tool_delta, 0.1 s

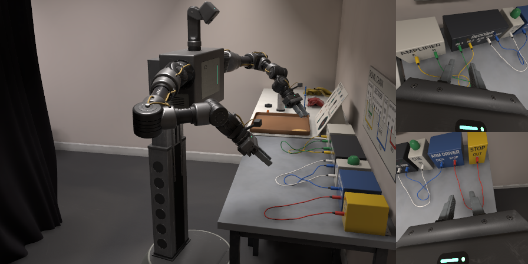R 250 528 1318, 73 68 -6, -9 0 -100, 34. L 551 528 1961, 52 68 -52, -71 0 -71, 34. Base. Camera 1551, 0 30 95, 100 2 0

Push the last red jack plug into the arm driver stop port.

done
